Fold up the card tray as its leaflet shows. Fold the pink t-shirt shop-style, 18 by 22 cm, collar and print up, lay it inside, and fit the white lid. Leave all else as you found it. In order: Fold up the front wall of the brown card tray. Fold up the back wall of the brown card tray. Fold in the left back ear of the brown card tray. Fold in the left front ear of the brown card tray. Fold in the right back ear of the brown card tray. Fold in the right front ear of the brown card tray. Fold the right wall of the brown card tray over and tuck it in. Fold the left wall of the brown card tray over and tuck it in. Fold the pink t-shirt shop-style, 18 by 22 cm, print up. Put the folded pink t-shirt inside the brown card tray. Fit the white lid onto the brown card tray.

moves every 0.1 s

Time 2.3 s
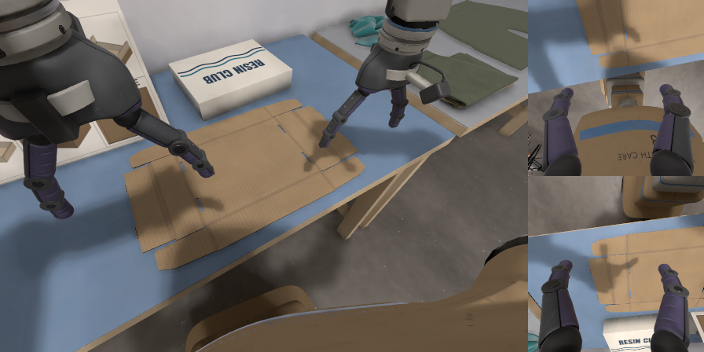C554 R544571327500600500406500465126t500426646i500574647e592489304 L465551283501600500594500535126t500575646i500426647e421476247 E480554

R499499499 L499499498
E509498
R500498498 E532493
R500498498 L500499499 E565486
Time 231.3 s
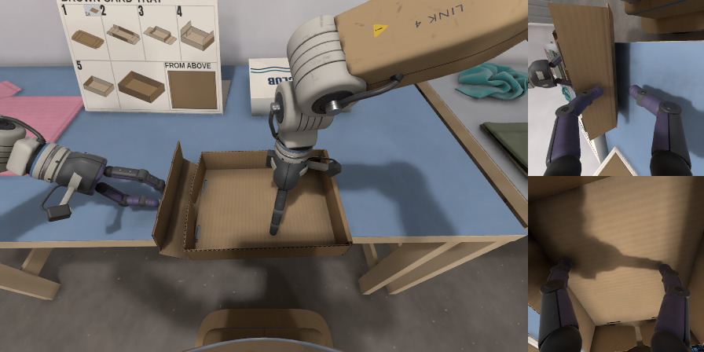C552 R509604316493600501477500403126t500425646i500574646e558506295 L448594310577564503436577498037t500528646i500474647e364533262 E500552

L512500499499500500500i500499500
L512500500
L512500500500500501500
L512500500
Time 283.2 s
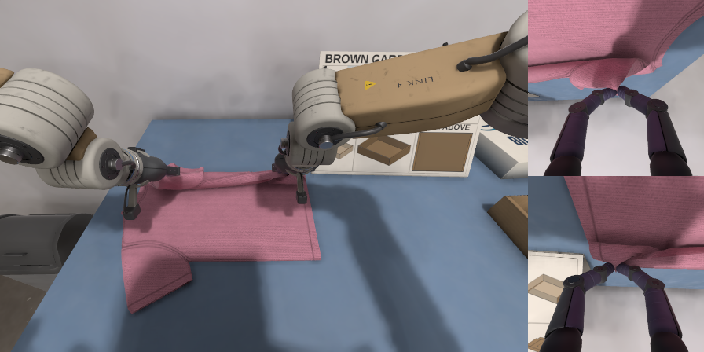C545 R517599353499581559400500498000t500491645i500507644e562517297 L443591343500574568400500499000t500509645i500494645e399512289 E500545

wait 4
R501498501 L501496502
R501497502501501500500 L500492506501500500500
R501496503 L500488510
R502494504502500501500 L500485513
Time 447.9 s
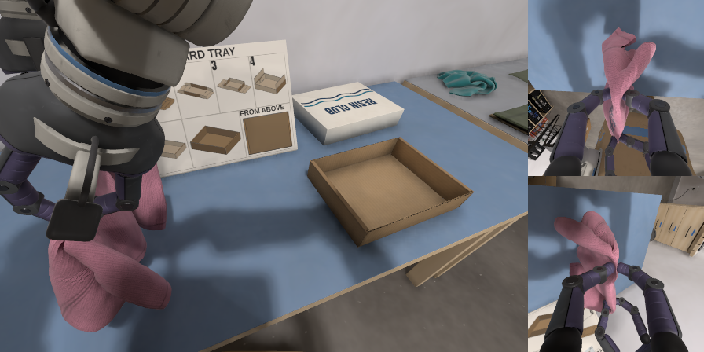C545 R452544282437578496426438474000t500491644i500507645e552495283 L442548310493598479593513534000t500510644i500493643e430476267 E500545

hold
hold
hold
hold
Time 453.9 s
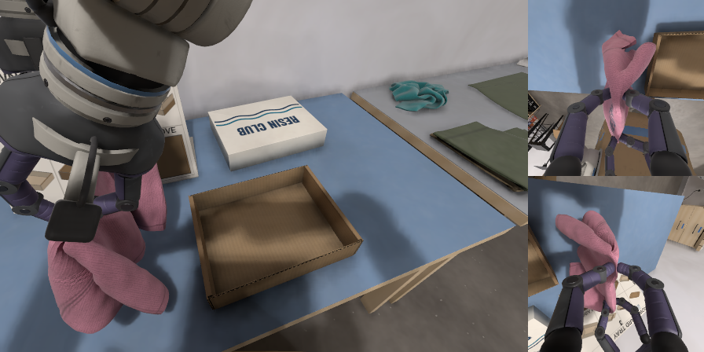C545 R452544282437578496426439474000t500491644i500507645e552495284 L442548310493598480593513534000t500510644i500493643e430476267 E500545

hold
hold
hold
hold
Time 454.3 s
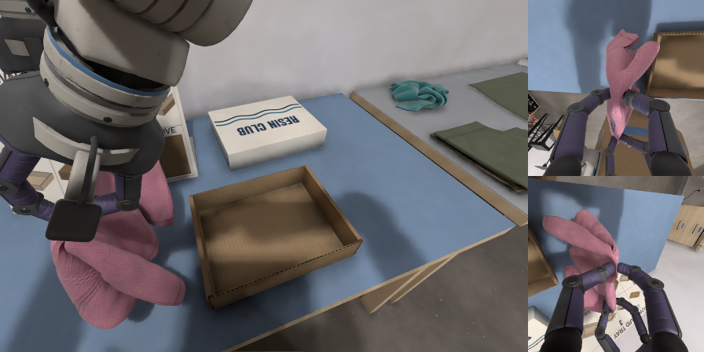C545 R452544282437578496426438474000t500491644i500507645e552495284 L442548310493598480593514534000t500510644i500493643e430476267 E500545

hold
hold
hold
hold
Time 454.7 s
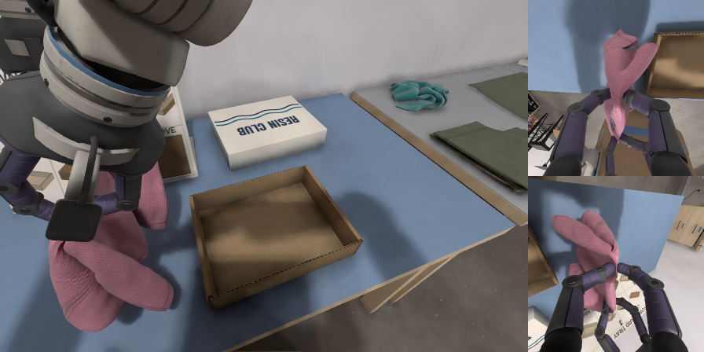C545 R452544282437578496426438474000t500491644i500507645e552495284 L442548310493598480593514534000t500510644i500493643e430476267 E500545

hold
hold
hold
hold
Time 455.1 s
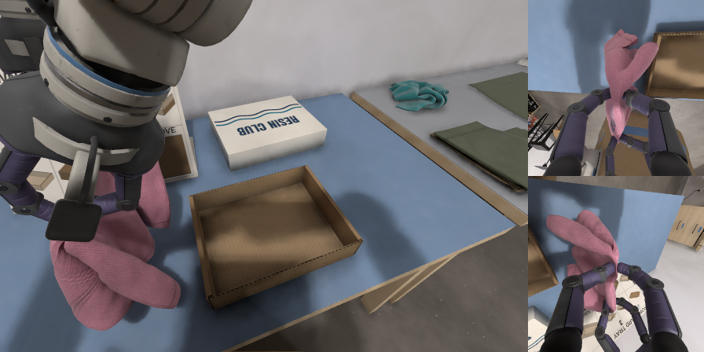C545 R452544282437578496426438474000t500491644i500507645e552495284 L442548310493598480593514534000t500510644i500493643e430476267 E500545

hold
hold
hold
hold
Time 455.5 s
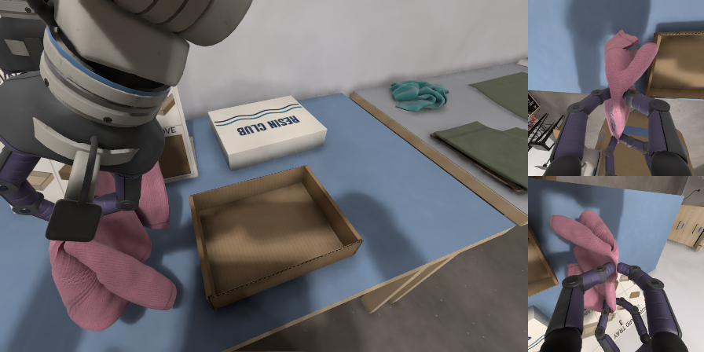C545 R452544282437578496426438474000t500491644i500507645e552495284 L442548310493598480593513534000t500510644i500493643e430476267 E500545

hold
hold
hold
hold
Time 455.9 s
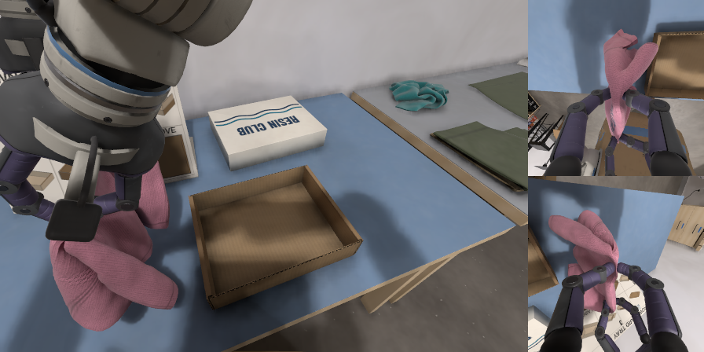C545 R452544282437578496426438474000t500491644i500507645e552495283 L442548310493598480593513534000t500510644i500493643e430476267 E500545

hold
hold
hold
hold
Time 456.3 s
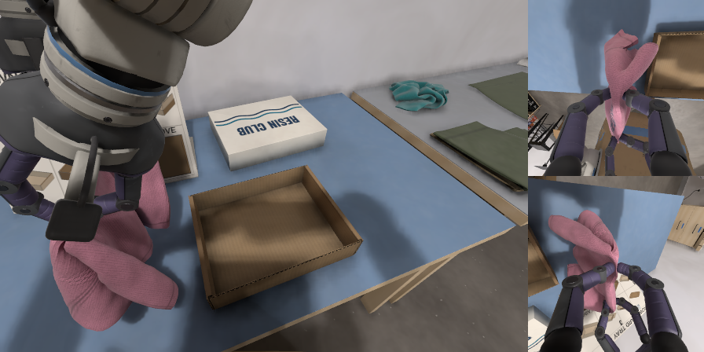C545 R452544282437578496426438474000t500491644i500507645e552495284 L442548310493598480593513534000t500510644i500493643e430476267 E500545

hold
hold
R502501499 L502501499
R503504500 L503504500
R504508501 L503508500
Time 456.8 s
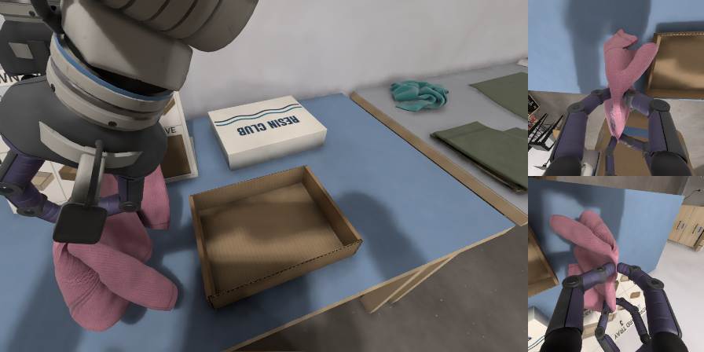C545 R452545282437578496426438474000t500491644i500507645e552495284 L442549310493598480593514534000t500510644i500493643e429477267 E500545

R504510501 L504510500
R505511501 L504511501
R505511501500499500500 L505511501
R505511502 L505511501
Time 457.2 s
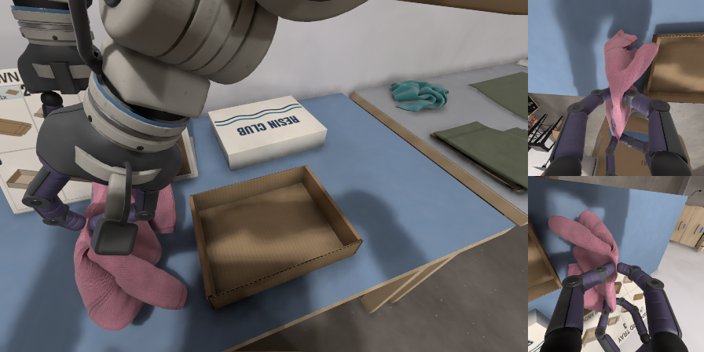C545 R454550283437578496426438473000t500491644i500507645e554498287 L444554311493598479593514534000t500510644i500493643e427479270 E500545

R505511501 L504511501
R505511501 L504511501
R505511501 L504510501500500500500
R504508501 L504508500
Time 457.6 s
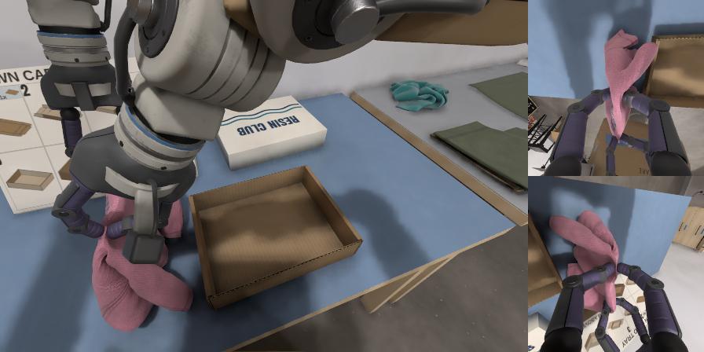C545 R455556284437578495426438473000t500491644i500507645e555501289 L445560312493598479593514534000t500510644i500493643e425481274 E500545

R503505500 L503505500
R502502499 L502502499
L501500499
hold
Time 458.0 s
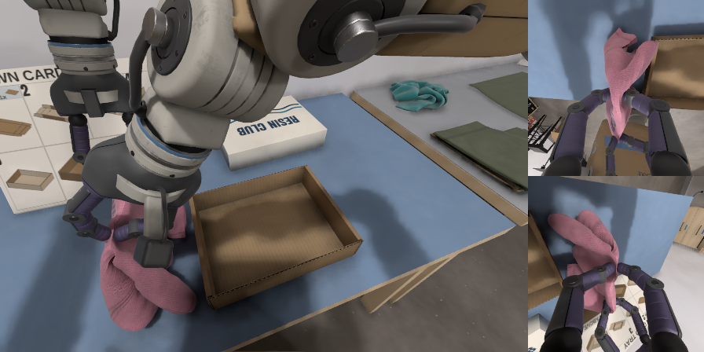C545 R456558284437578495426438473000t500491644i500507645e555502290 L445562312493598479593514534000t500510644i500493643e424482275 E500545

hold
hold
R501499499 B501498500
B504488500
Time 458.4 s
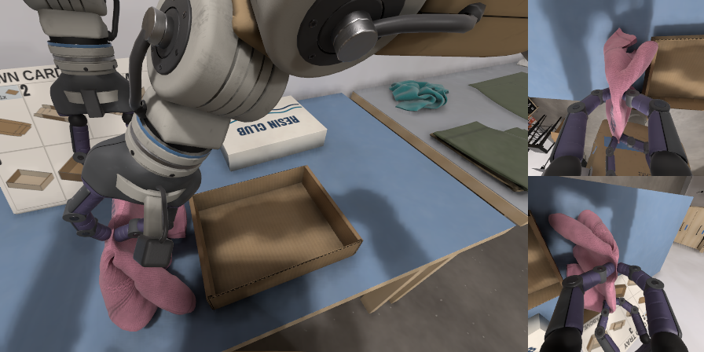C545 R456558285437578495426439473000t500491644i500507645e556502290 L445562312493598479593514534000t500510644i500493643e425482275 E500545

B509474499
B514462498
B516455498
B517453499
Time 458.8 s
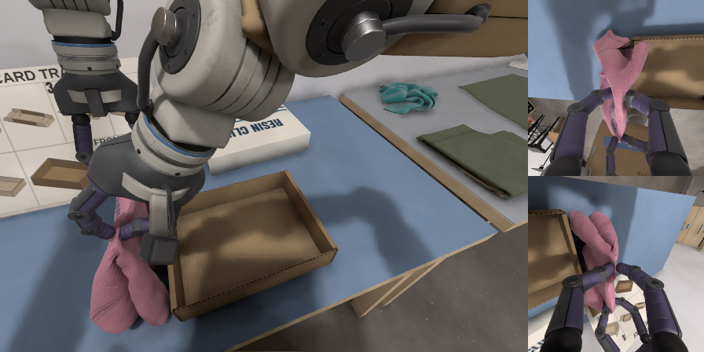C545 R457558285437578495426438473000t500491644i500507645e557503290 L446562312493598479593514534000t500510644i500493643e426482275 E500545

B515459499
B510471499
B505486499
hold
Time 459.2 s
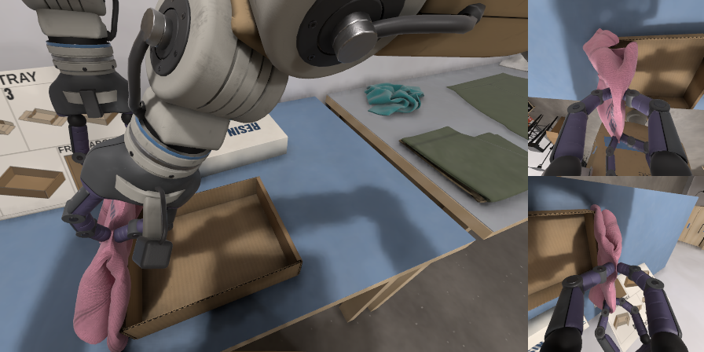C545 R455558284437577495426438473000t500491644i500507645e554502289 L445561312493598479593514534000t500510644i500493643e423482274 E500545

hold
hold
hold
hold
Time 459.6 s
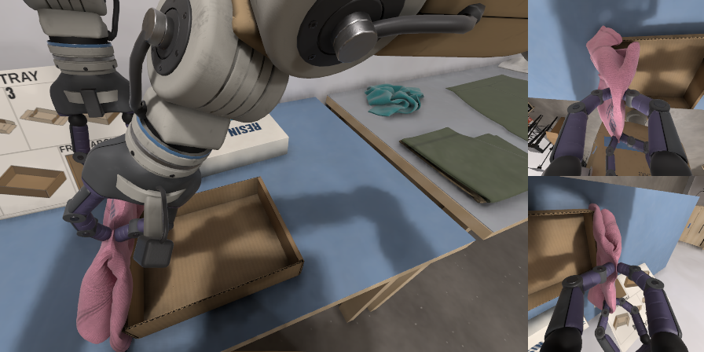C545 R456558284437578495426438473000t500491644i500507645e555502290 L445562312493598479593514534000t500510644i500493643e424482275 E500545

hold
hold
hold
hold
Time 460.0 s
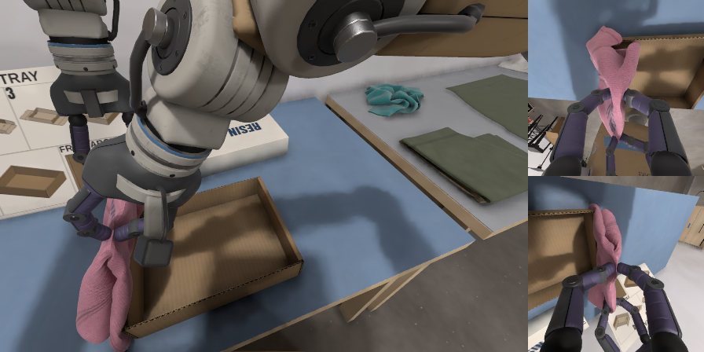C545 R456558284437578495426438473000t500491644i500507645e555502290 L445562312493598479593514534000t500510644i500493643e424482275 E500545

B498506500
B494516500
B491527499
B488536499
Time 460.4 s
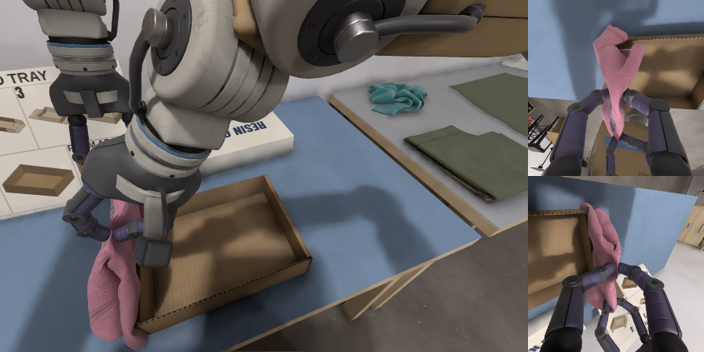C545 R456558284437577495426438473000t500491644i500507645e554502290 L445561312493598479593514534000t500510644i500493643e423482274 E500545

B484544499
B482549499
B482552499
B481554499
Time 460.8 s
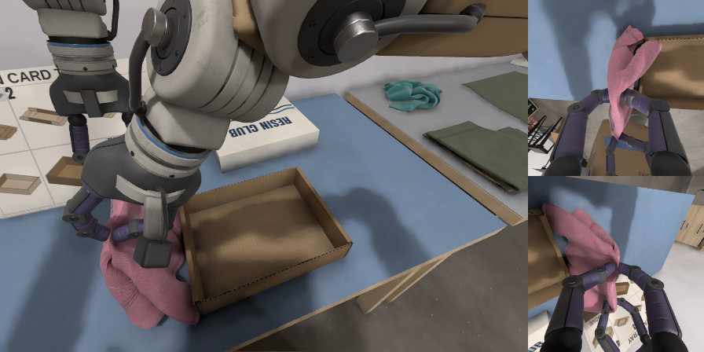C545 R456558284437578495426438473000t500491644i500507645e555502290 L445562312493598479593514534000t500510644i500493643e424482275 E500545

B481552500
B484545500
B487539499
B490529499
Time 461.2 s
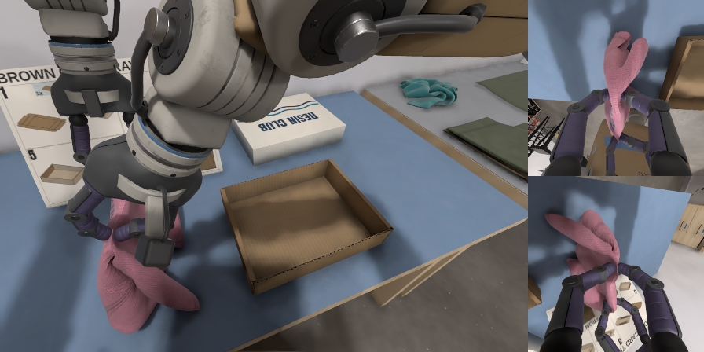C545 R456558285437578496426439473000t500491644i500507645e557502290 L446562312493598479593513534000t500510644i500493643e426482275 E500545

B493519500
hold
hold
hold
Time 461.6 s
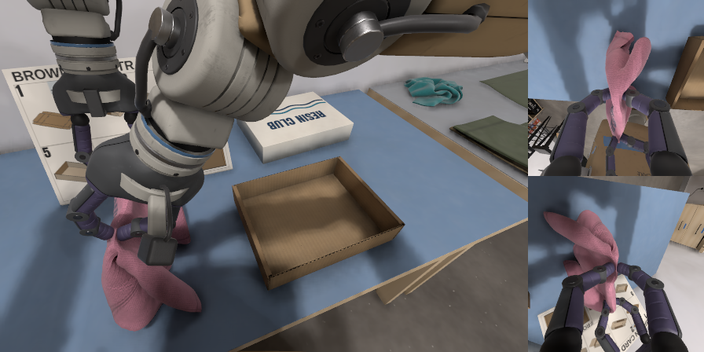C545 R457558285437578495426438473000t500491644i500507645e556502290 L446562312493598479593514534000t500510644i500493643e425482275 E500545

hold
hold
hold
hold
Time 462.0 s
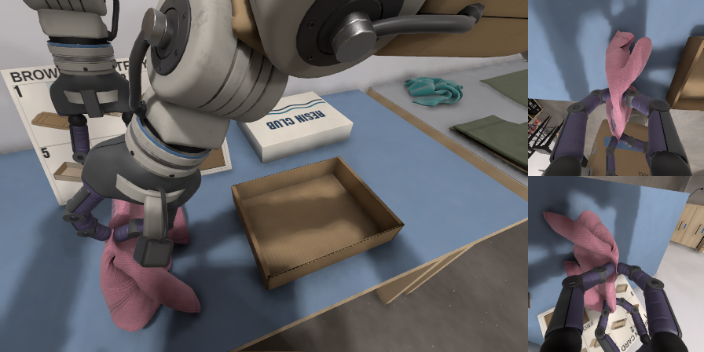C545 R456558284437578495426439473000t500491644i500507645e555502290 L445562312493598479593514534000t500510644i500493643e424482275 E500545

hold
hold
hold
hold
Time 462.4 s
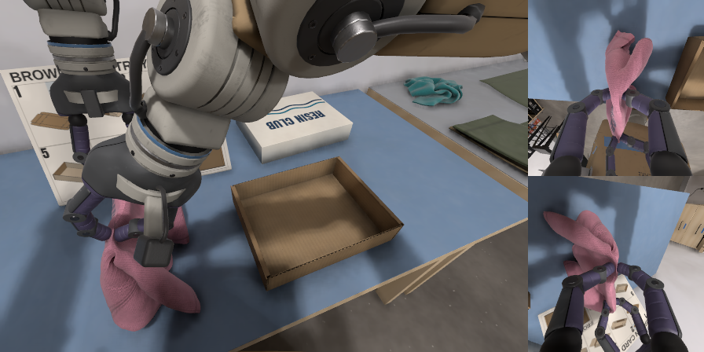C545 R456558284437578495426438473000t500491644i500507645e555502290 L445562312493598479593514534000t500510644i500493643e424482275 E500545

hold
hold
hold
hold
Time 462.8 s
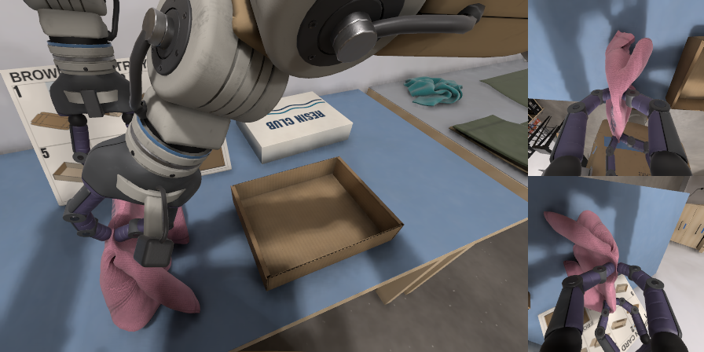C545 R456558284437578495426438473000t500491644i500507645e555502290 L445562312493598479593514534000t500510644i500493643e424482275 E500545

hold
hold
hold
hold
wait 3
